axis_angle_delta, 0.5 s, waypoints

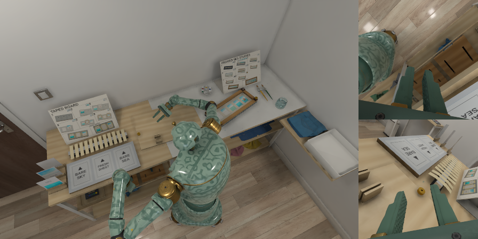R 527 -194 133, 23 93 -30, 73 3 68, 36. L 342 328 146, 0 1 -100, 100 2 0, 14. Base. Camera -119 450 1382, 32 -48 -82, -84 -54 -1

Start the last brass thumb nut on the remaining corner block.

right position: 5.7 9.3 -4.5; rotation: -0.88 0.45 0.13 40.8
left position: 0.0 0.0 0.0; rotation: -0.98 -0.17 -0.08 0.1
base: 0.0 0.0 0.0
